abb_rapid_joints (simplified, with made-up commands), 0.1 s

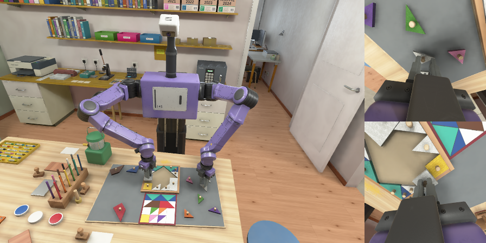R joints 88 34 55 116 -90 -70 47, 359 -106 67, 0 0 -100, 87 -49 0, 10. L joints 113 26 20 116 -86 -33 41, 386 215 53, 0 -1 -100, -71 -70 0, 23. Torso joints 804. Base. Camera 1161 67 907, -86 1 -51, -1 100 4
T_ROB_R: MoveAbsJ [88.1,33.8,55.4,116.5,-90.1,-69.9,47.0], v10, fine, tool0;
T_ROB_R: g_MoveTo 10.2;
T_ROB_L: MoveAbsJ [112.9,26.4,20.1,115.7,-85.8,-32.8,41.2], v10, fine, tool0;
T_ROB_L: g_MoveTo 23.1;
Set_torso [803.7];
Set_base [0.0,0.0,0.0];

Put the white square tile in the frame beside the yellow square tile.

T_ROB_R: MoveAbsJ [87.6,33.0,55.4,116.7,-90.6,-70.0,48.2], v80, fine, tool0;
T_ROB_R: g_MoveTo 8.0;
T_ROB_L: MoveAbsJ [112.5,26.9,19.4,115.4,-86.6,-32.4,41.0], v50, fine, tool0;
